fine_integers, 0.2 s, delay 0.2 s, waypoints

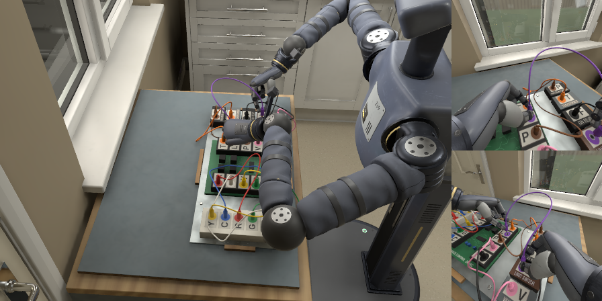R 403 -186 88, -5 56 -83, 99 15 4, 0, tips 15 36 124, 16 58 126, 6 45 63, -10 43 56, -22 42 51. L 483 -61 90, 6 -56 -82, -100 1 -8, 0, tips 14 -38 124, 15 -59 126, 7 -46 63, -10 -43 56, -22 -42 51. Base. Camera 445 889 977, 5 -70 -71, -100 -8 1
40315,-18598,8821,-17234,-20210,-5679,0,1483,3625,12418,1645,5761,12597,649,4482,6264,-1013,4311,5572,-2230,4214,5103,48350,-6052,8987,18731,-19352,6567,0,1448,-3778,12434,1548,-5936,12641,658,-4561,6286,-1018,-4317,5574,-2230,-4200,5115,0,0,0

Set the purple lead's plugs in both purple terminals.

40196,-18576,7691,-17233,-20429,-6043,0,1607,4677,12087,1819,4518,12156,639,4484,6432,-1031,4345,5621,-2197,4222,5122,48107,-6127,7924,18807,-19848,7614,0,1657,-5026,12034,1713,-4798,12279,655,-4557,6268,-1034,-4350,5618,-2196,-4203,5128,0,-1,-6
